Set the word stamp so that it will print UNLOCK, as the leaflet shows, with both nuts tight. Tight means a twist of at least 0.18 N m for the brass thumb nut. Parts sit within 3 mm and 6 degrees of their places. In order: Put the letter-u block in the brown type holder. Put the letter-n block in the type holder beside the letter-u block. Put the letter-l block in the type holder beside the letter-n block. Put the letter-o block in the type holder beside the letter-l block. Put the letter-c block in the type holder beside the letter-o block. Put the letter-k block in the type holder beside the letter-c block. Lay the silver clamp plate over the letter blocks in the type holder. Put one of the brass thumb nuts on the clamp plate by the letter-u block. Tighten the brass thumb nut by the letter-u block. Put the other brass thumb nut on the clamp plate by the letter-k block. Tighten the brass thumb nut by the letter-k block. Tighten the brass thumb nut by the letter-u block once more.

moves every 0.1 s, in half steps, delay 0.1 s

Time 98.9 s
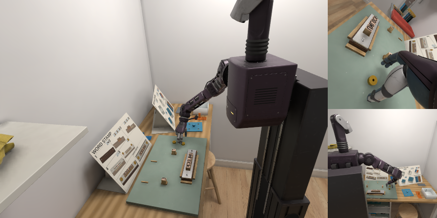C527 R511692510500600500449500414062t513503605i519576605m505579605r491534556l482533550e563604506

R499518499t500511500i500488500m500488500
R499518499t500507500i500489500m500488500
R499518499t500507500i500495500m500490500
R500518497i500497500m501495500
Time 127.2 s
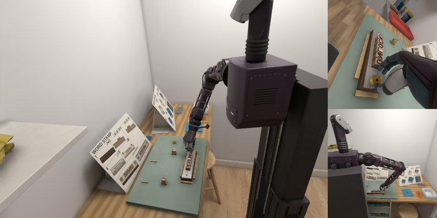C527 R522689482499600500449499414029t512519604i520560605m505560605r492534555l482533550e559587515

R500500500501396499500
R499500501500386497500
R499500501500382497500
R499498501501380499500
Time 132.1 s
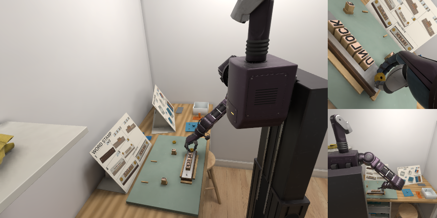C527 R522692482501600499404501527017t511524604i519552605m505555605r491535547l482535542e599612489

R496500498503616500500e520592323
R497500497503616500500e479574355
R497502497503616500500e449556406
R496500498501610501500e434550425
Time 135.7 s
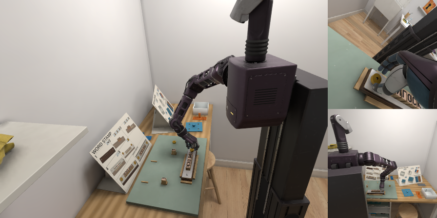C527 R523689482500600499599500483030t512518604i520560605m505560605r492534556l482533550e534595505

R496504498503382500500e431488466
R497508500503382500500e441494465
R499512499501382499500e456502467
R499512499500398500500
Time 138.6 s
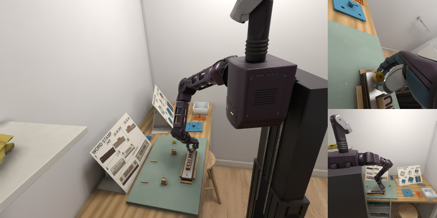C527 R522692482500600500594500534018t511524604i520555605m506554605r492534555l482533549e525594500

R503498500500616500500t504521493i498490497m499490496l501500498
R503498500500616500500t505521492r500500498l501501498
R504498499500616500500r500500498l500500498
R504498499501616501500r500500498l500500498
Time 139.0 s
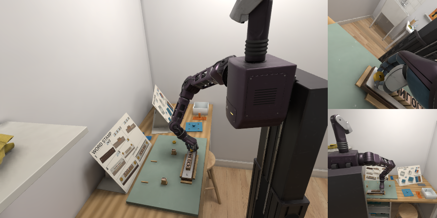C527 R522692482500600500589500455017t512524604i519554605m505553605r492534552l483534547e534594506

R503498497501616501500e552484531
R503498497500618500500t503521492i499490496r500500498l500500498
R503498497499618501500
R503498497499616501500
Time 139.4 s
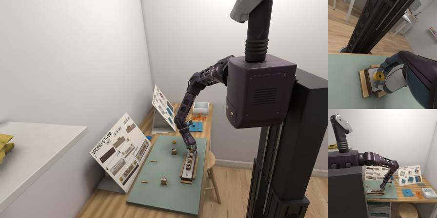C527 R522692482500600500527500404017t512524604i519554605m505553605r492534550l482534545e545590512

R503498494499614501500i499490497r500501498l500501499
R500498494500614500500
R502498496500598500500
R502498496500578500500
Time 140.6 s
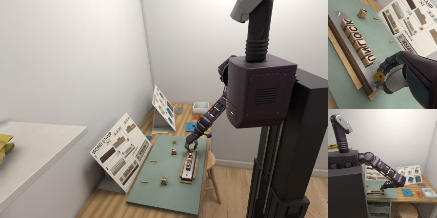C527 R522692482500600500400500507016t511524604i520554605m505553605r492536547l482535542e599611490

R499498499501618501500
R500500497501618499500e489576337
R499500496501616499500e457556396
R496500498503616500500e438546440
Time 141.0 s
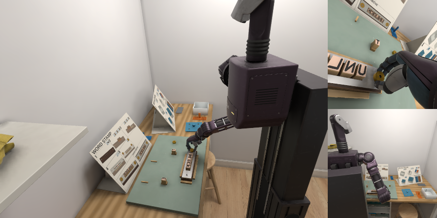C527 R523693482500600499437501578016t511525604i520555605m505553605r492536547l482535542e600626458

R496498498503598500500
R496498498503554500500e461522466
hold
R497498497
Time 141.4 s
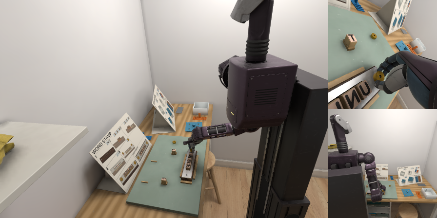C527 R522693482500600500486500599016t511525604i520554605m505553605r492536547l482535542e592631451

Rt505520493m500490496r499501499
hold
hold
R496498498
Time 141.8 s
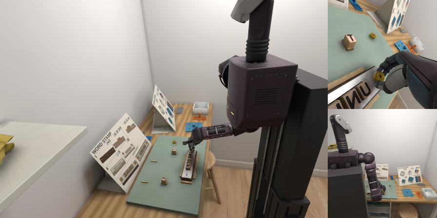C527 R522693482500600500486500599016t512525604i520555605m505553605r491536547l482535542e592631451

R494498497
hold
hold
Rt503517494i498491497m500492496
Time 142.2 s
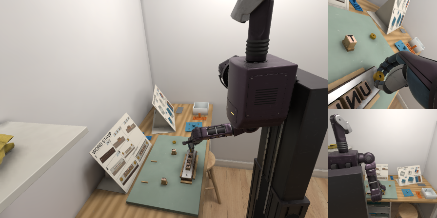C527 R522692482500600500486500599017t512524604i519555605m505553605r491536547l482535542e591631451

Rt501507498i499497499m500497499
Rt500499500i500501500m500501500
R496496498t500497500i501503500m500503500
R496488498t500495500i501505500m500505500
R497480500500498500500i500504500
R496468504500490500500i500501500
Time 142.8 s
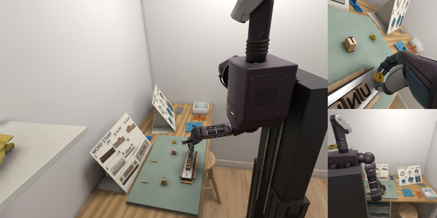C527 R522690482500600500485500599026t512520604i520559605m505558605r491536547l482535542e592631451

R491456511500480500500t501499500i499500500m500502500r500499503l500499503
R483454520500464500500l500499502
R477460529500450500500i500501500r500498506l500499504e519472586
R471474537500436500500r500500504l501498505e516458610
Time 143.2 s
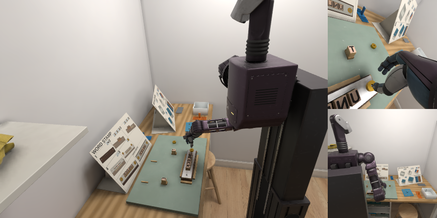C527 R519682486500600500463500593028t512519604i520559605m505560605r491535550l481534545e595628462

R465486542499426499500
R464496544499420499500t500499501r500500502
R462498545500418500500
R464500546500418500500r500500501l500500501
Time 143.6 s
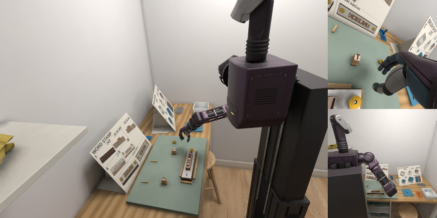C527 R512680496500600500420500559029t512518604i520560605m505560605r491535554l482533549e595615487

R464500546500418500500r500500501e437396630
R461500546499418501500e409384623
R463498542497422500500e389388601
R473496536499444501500r500499501e405414565
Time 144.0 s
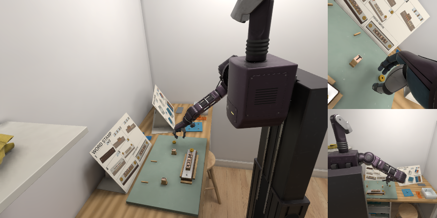C527 R504681504501600500400501506030t512518605i520560605m505560605r491535554l482533550e578594511

R483496526500466500500e432444535
R491500511500478500500e445462520
R491500508500480500500
R491500508500480500500
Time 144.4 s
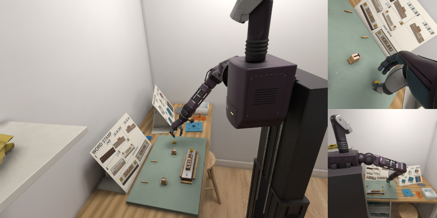C527 R502681508500600500401500485030t512518605i520560605m505560605r491534555l482533550e566585516

R491498514500482500500
R494500514500482500500
R494504517500476500500
R488516519500464500500
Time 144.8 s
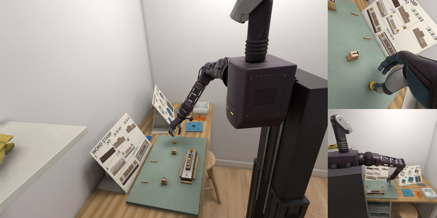C527 R499681512499600500404499471030t512518605i520560605m505560605r491534555l482533550e556580517

R485526522501456499500
R485534519500462497500
R490536512500472497500
R494528505501484499500
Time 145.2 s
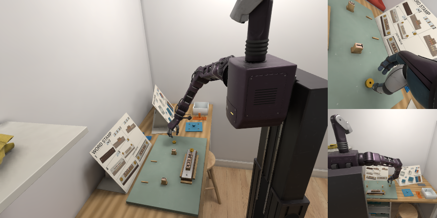C527 R496687516500600499415500447030t512518605i520560605m505560605r491534555l482533550e545587513

R499518501503492500500
hold
R500502497
R500500497500500500500
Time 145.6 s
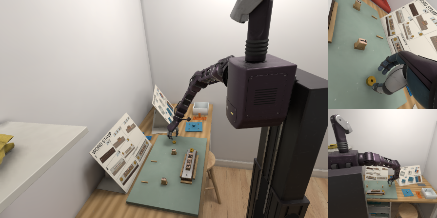C527 R496690516500600500417500444030t512518605i520560605m505560605r491534555l482533550e543590511

hold
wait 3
R501498499
R503498500
hold
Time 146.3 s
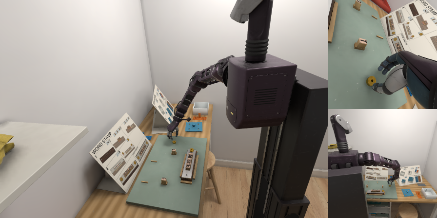C527 R496690516500600500417500444030t512518605i520560605m505560605r491534555l482533550e543590511

hold
hold
R500510497t500498500i500502500m500503500
R499524499
R499536499i500502500
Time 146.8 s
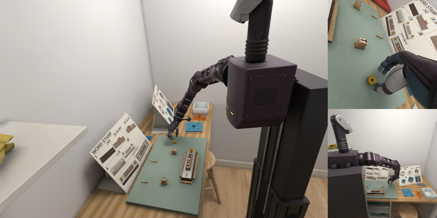C527 R496691517500600500417500444031t512517605i520561605m505561605r491534555l482533550e542593510

R499542499
R500536497
R502524496
R500510497
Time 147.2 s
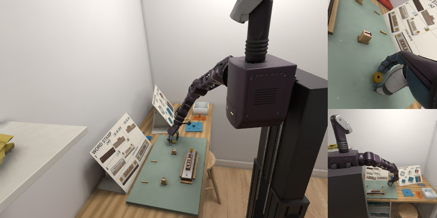C527 R496699517500600500417500444034t512516605i520562605m505563605r491534555l482533550e540602503

hold
hold
hold
Rt500506500i500496500m500495500
hold
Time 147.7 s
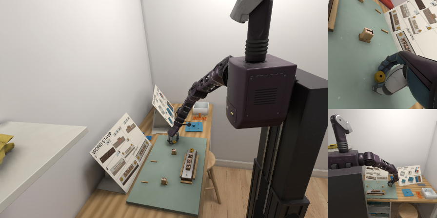C527 R496700517500600500417500444033t512517605i520562605m505562605r491534555l482533550e540603503

Rt500506500i500496500
Rt500506500i500496500m500495500
Rt500505500i500496500m500495500
Rt500505500i500496500m500495500
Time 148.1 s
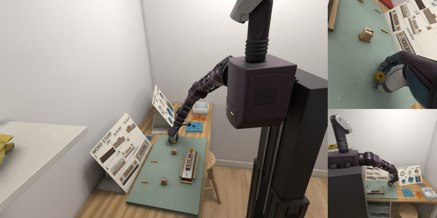C527 R496700517500600500417500444020t512524605i520557605m505556606r491534555l482533550e540603503

R502498496500498500500t500503499i500499500m500499500
Rt501508497i499498499m500498498r500500499
R501490499t501513496i499496499m500495498r500500497l501500498
R500480497t501514495i499494498m500494497
R500464494500498500500t501513496i499493498m500493497
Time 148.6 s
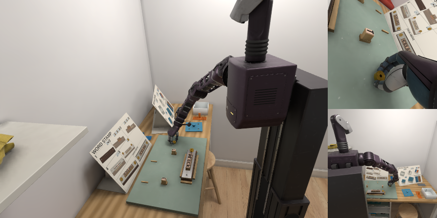C527 R496699517500600500417500444018t513526604i520557605m505556605r491534554l482533549e540600504

R502450487500494500500i499492498r500500498l501500498
R505440476500482500500t501513496r500500498
R507438464500468500500m500493498r500500498l500500498
R510448445500452500500r500500498l500500498
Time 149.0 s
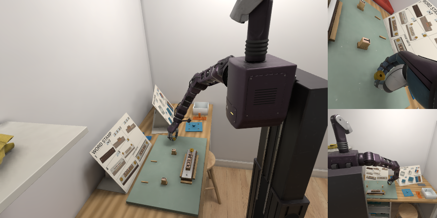C527 R497689514500600501422500437017t513526604i520557605m505555605r491534551l483533547e543587512

R511460428499438499500r500500498
R511476417499426499500
R513488413499420499500r500501498l500501498
R514496409499418499500e451498482
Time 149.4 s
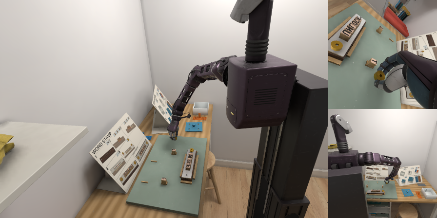C527 R499682499500600501458501409017t513526604i520557605m505555605r492534550l482533545e540582513

R514498409499418499500e443498476
R514498409499416499500
R513500410500416500500r500501499l500501500
R514500409501416499500e441510462
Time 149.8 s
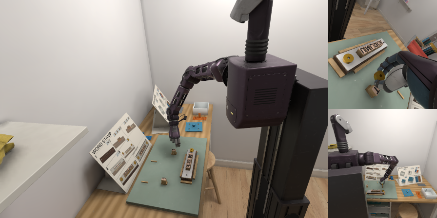C527 R502682481500600500514500401017t513526604i520557605m505555605r492534548l482534543e528582508

R514500409501418499500e443514458
R513498410500420497500e443516452
R513498410499420499500e442518445
R513498410500420500500e444520438
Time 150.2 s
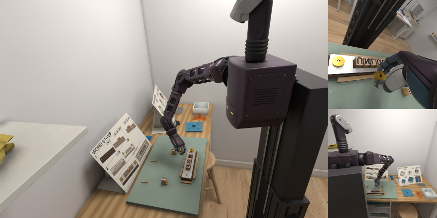C527 R504682463500600500567500425017t513526604i520557605m505555605r492535547l482535543e516585498

R516500410500420500500e441520429
R515504416500424500500
R514506420500428500500
R512508430500438500500e464524425
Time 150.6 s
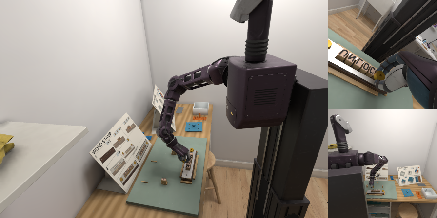C527 R507682446500600500596500472017t513526604i520557605m505555605r492535547l482535543e504588482

R511510444500450500500e479528438
R508510461500466500500e488522454
R505506476500480500500
R502504487
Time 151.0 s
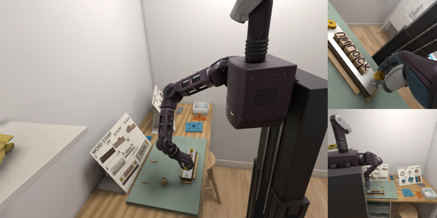C527 R508684435500600500600500504017t513526604i520557605m505555605r492535547l482535543e501593472

hold
R501500499500500500500
R501498499
hold
R500502497
R500508497
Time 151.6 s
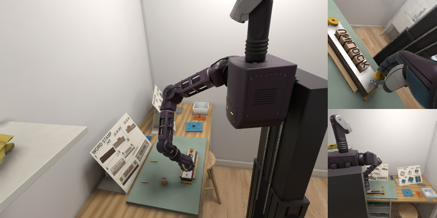C527 R508685435500600500600500506017t513526604i520557605m505555605r492535547l482535543e501593472

R499516496
R499522496
R499522496
R499518499
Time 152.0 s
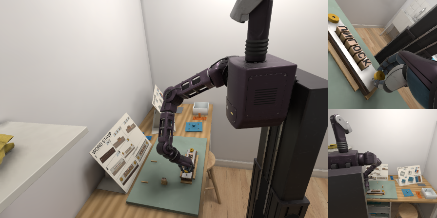C527 R508688434500600500600500506017t513526604i520557605m505555605r492535547l482535543e501596469

R501514499
R501510499
hold
R501502499
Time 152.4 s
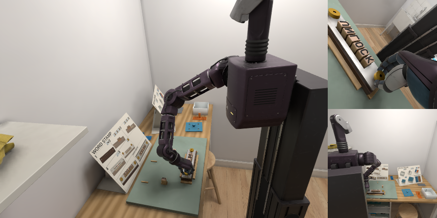C527 R508691434500600500600500506017t512526604i520557605m505555605r492535547l482535543e502598468

hold
hold
hold
R503498500501516501500t502517494i499490497m500491496r500501499
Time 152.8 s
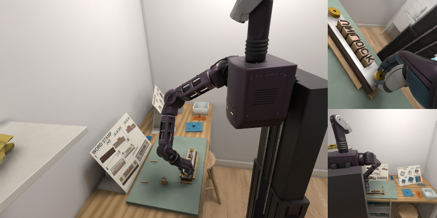C527 R508691434500600500600500506017t512526604i520556605m505555605r492535547l482535543e502598468

R504498502501536501500t502518494i499489497m500490496
R506500500500566500500t502519494l500501499
R506502500500592500500
R503500500500610500500
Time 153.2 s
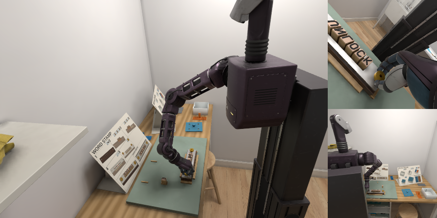C527 R508692434500600500597500474017t512525604i521555605m505554605r492536547l481535543e506598477

R504500499500612500500t504520493
R503498497499612501500
R503498497499610501500
R503498497499596501500e533486545
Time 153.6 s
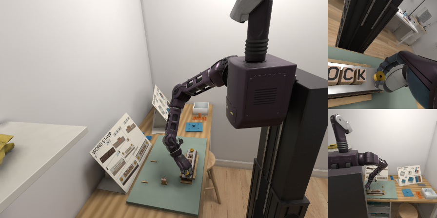C527 R508692435500600501550501413017t511525604i521555605m505554605r492536547l481536542e517597491

R502498496500580500500
R502498493500572500500
R502496493497576500500e454462479
R500496494497580500500t505521492i498492497e470480482
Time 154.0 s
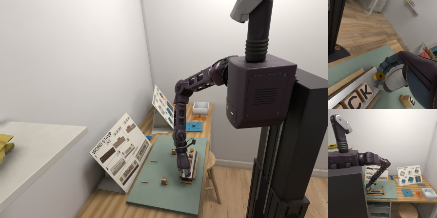C527 R509692434500600501495501400017t511525605i521554605m505554605r492536547l481536542e513592492

R499498496500588500500e508508503
R499498496501598501500e550536525
R502498496501608501500e581560532
R500498497501610501500e583568520
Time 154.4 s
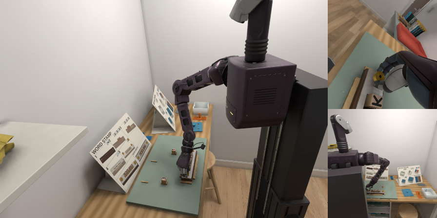C527 R508692434500600499435500424017t512524604i520554604m505553605r492536547l481536542e520597495

R500498497501612501500
R499498496501612501500
R499498496500602500500e529556463
R499498496500574500500
